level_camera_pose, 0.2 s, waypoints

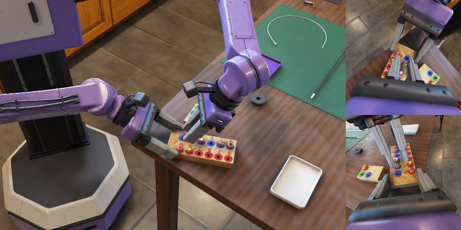R 12 743 587, 85 50 -19, -22 0 -98, 69. L 47 708 584, -50 86 -3, -5 0 100, 22. Camera 1564, 1 74 67, 100 -1 0
R503686397585550481478500402069 L512677396450586497495500600022

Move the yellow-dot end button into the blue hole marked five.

R503686397584550481478500402059 L511678390450586497495500600022
